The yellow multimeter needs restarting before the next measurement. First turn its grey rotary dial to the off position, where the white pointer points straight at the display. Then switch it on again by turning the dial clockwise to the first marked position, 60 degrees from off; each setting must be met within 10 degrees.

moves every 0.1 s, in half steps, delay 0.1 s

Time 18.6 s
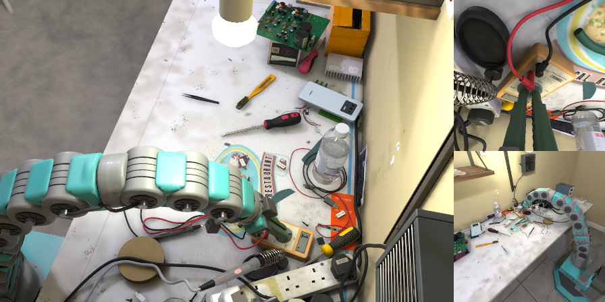C553 R537723362555582513472503596007e438667350

R499502497462440513500
R499504497459440513500
R502502501463438504500
R502502501468438497508
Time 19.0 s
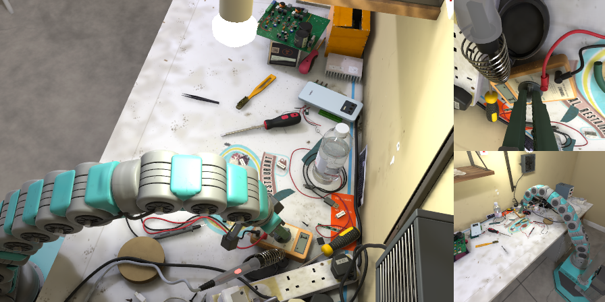C553 R537723362542590513432522570008e448672353

R500500500471440492500
R498500499474448492500
R497500498483462493500
R497500498489476495500
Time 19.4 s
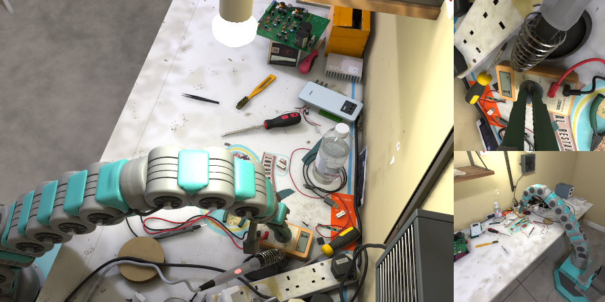C553 R537723362540591512412535531009e449672353

R498500499494488498500
hold
hold
hold
